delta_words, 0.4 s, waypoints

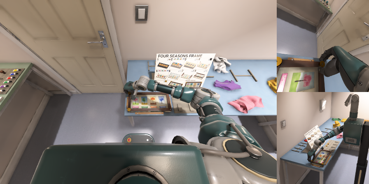R -73 663 342, -1 100 1, -90 -1 43, 21, tips 15 28 125, 24 63 126, 7 66 126, -10 40 66, -22 39 59. Base. Head 0 62. Camera 1496, 0 88 47, 100 0 0

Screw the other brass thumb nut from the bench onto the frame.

R left 1 cw 8 close 21t501510497i499495498m500494498r500500497l501500497 B500500500
